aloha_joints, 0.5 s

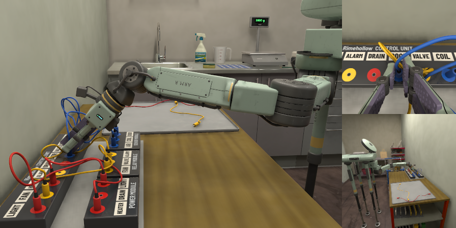R joints -57 92 85 85 112 56 -34, 959 147 74, 72 0 -70, 0 -100 0, 12. Torso joints 611. Base. Camera 768 894 357, -9 -96 -27, -100 9 0
[-0.997, 1.612, 1.476, 1.476, 1.946, 0.972, -0.589, 0.10, 0.611, 0.000, 0.000, 0.000]

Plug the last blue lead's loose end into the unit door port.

[-0.989, 1.625, 1.470, 1.462, 1.919, 0.998, -0.575, 0.19, 0.611, 0.000, 0.000, 0.000]
